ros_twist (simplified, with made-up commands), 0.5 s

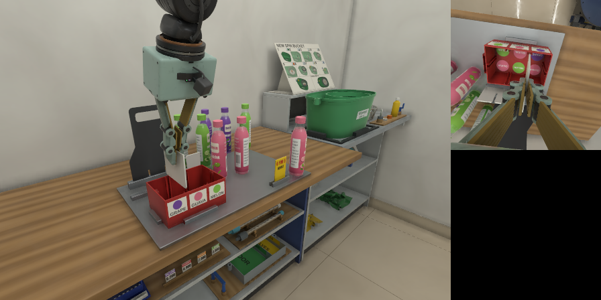R 381 -548 172, 32 0 -95, 1 100 0, 3. Camera -124 -317 383, 74 -57 -35, -62 -79 -3

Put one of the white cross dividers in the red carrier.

twist: {linear: {x: 0.002, y: 0.001, z: -0.074}, angular: {x: -0.01, y: -0.01, z: 0.02}}
gripper: {position: 0.000}
